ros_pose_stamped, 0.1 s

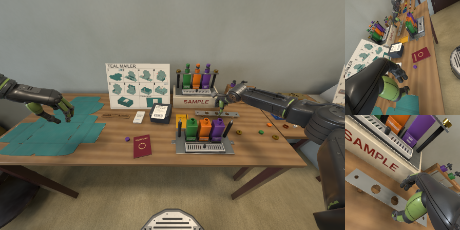R 670 -294 55, 2 -1 -100, 100 -7 2, 63, tips 15 8 124, 24 86 125, 6 86 125, -10 41 66, -22 39 59. L 399 399 237, 0 0 -100, -47 88 -1, 14, tips 15 -32 124, 23 -61 126, 7 -61 125, -10 -40 66, -21 -39 59. Base. Head 0 43. Camera 106 1 532, 73 0 -68, 0 -100 0
right_pose: {position: {x: 0.6704, y: -0.2943, z: 0.0546}, orientation: {x: 0.730, y: 0.684, z: 0.005, w: 0.012}}
right_gripper: {position: 0.0626}
right_thumb: {thumb_x: 0.0153, thumb_y: 0.0081, thumb_z: 0.1242}
right_index: {index_x: 0.0237, index_y: 0.0857, index_z: 0.1251}
right_middle: {middle_x: 0.0063, middle_y: 0.0857, middle_z: 0.1249}
right_ring: {ring_x: -0.0098, ring_y: 0.0405, ring_z: 0.0656}
right_little: {little_x: -0.0215, little_y: 0.0389, little_z: 0.0592}
left_pose: {position: {x: 0.3991, y: 0.3989, z: 0.2375}, orientation: {x: -0.243, y: 0.970, z: -0.003, w: 0.001}}
left_gripper: {position: 0.0139}
left_thumb: {thumb_x: 0.0148, thumb_y: -0.0322, thumb_z: 0.1242}
left_index: {index_x: 0.0235, index_y: -0.0614, index_z: 0.1256}
left_middle: {middle_x: 0.0065, middle_y: -0.0608, middle_z: 0.1251}
left_ring: {ring_x: -0.0097, ring_y: -0.0400, ring_z: 0.0659}
left_little: {little_x: -0.0213, little_y: -0.0387, little_z: 0.0593}
base: {forward: 0.0000, left: 0.0000, turn_left: 0.000}
head: {pan: 0.000, tilt: 0.749}

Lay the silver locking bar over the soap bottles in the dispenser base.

right_pose: {position: {x: 0.6707, y: -0.2948, z: 0.0466}, orientation: {x: 0.731, y: 0.682, z: 0.007, w: 0.013}}
right_gripper: {position: 0.0624}
right_thumb: {thumb_x: 0.0154, thumb_y: 0.0082, thumb_z: 0.1242}
right_index: {index_x: 0.0236, index_y: 0.0858, index_z: 0.1249}
right_middle: {middle_x: 0.0063, middle_y: 0.0856, middle_z: 0.1248}
right_ring: {ring_x: -0.0099, ring_y: 0.0406, ring_z: 0.0654}
right_little: {little_x: -0.0213, little_y: 0.0388, little_z: 0.0592}
left_pose: {position: {x: 0.3992, y: 0.3991, z: 0.2371}, orientation: {x: -0.242, y: 0.970, z: -0.002, w: 0.000}}
left_thumb: {thumb_x: 0.0148, thumb_y: -0.0324, thumb_z: 0.1241}
left_index: {index_x: 0.0233, index_y: -0.0620, index_z: 0.1253}
left_middle: {middle_x: 0.0065, middle_y: -0.0613, middle_z: 0.1244}
left_ring: {ring_x: -0.0097, ring_y: -0.0400, ring_z: 0.0660}
left_little: {little_x: -0.0210, little_y: -0.0386, little_z: 0.0592}
base: {forward: 0.0001, left: 0.0000, turn_left: 0.000}
head: {pan: 0.002, tilt: 0.749}
